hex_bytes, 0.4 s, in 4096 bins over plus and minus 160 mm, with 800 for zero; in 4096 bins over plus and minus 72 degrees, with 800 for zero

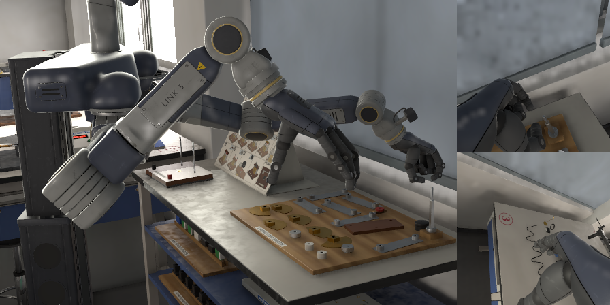R 109 292 1003, 0 100 0, 97 0 -24, 96, tips 15 -12 123, 21 106 124, 4 106 125, -13 107 122, -28 104 102. L 463 506 1637, 14 95 -27, -88 0 -47, 11, tips 17 -29 107, 18 -66 108, 6 -44 74, -10 -40 66, -21 -39 60. Base. Camera 651, -1 24 97, 100 5 0

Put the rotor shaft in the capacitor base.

80080080080080080000080080080080080080080080080080080080080080080085780F8FA800800800E27800800800800800800800800800800800800800800800800800800
